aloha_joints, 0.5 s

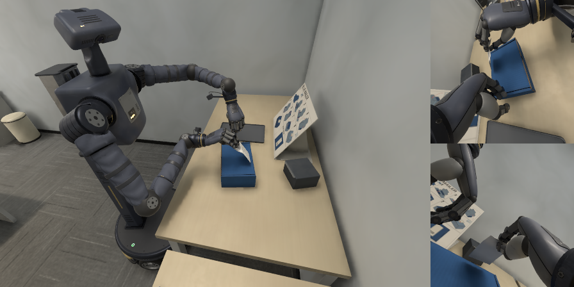R joints 28 21 -64 112 -56 -75 74, 563 -54 184, 84 -11 -53, 53 -1 85, 0, tips 16 41 123, 21 52 125, 5 54 125, -13 50 121, -27 51 109. L joints 79 38 -82 92 88 -64 -21, 556 107 152, 0 18 -98, -31 94 17, 15, tips 15 -32 124, 21 -61 125, 4 -62 125, -12 -62 122, -27 -65 109. Torso joints 663. Base. Camera 513 -735 721, -5 79 -62, 100 2 -6
[1.371, 0.658, -1.437, 1.599, 1.531, -1.125, -0.373, 0.16, 0.015, -0.032, 0.124, 0.021, -0.061, 0.125, 0.004, -0.062, 0.125, -0.012, -0.062, 0.122, -0.027, -0.065, 0.109, 0.496, 0.373, -1.116, 1.960, -0.973, -1.303, 1.289, 0.00, 0.016, 0.041, 0.123, 0.021, 0.052, 0.125, 0.005, 0.054, 0.125, -0.013, 0.050, 0.121, -0.027, 0.051, 0.109, 0.663, 0.000, 0.000, 0.000]

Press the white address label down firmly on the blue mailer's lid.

[1.372, 0.556, -1.437, 1.506, 1.518, -1.129, -0.372, 0.17, 0.015, -0.031, 0.124, 0.021, -0.062, 0.125, 0.004, -0.063, 0.125, -0.012, -0.062, 0.122, -0.028, -0.065, 0.109, 0.452, 0.380, -1.120, 1.926, -1.029, -1.281, 1.390, 0.00, 0.016, 0.051, 0.120, 0.020, 0.044, 0.122, 0.005, 0.051, 0.123, -0.013, 0.051, 0.121, -0.028, 0.051, 0.109, 0.663, 0.000, 0.000, 0.000]
